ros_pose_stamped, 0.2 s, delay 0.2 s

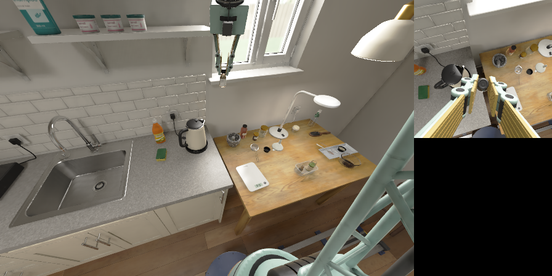R 748 132 1496, 35 -3 -94, -12 -99 -1, 22. Base. Camera 63 210 1704, 73 0 -69, 0 -100 0
pose: {position: {x: 0.7479, y: 0.1319, z: 1.4962}, orientation: {x: 0.982, y: -0.058, z: 0.178, w: 0.005}}
gripper: {position: 0.0216}
base: {forward: 0.0000, left: 0.0000, turn_left: 0.000}

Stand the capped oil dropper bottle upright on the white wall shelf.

pose: {position: {x: 0.7606, y: 0.1145, z: 1.5956}, orientation: {x: 0.980, y: -0.073, z: 0.182, w: 0.012}}
gripper: {position: 0.0003}
